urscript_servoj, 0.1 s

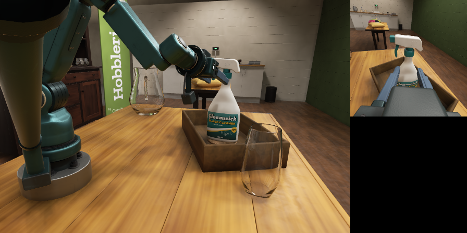R joints 31 20 121 -76 -54 40, 423 -55 222, 85 40 -33, 42 -91 0, 41. Camera 9 -514 282, 50 82 -27, 86 -51 1
servoj([0.5469, 0.3500, 2.1181, -1.3186, -0.9507, 0.6963])
rq_move(123)

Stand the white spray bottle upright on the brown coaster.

servoj([0.5911, 0.3265, 2.1581, -1.3530, -0.9811, 0.6878])
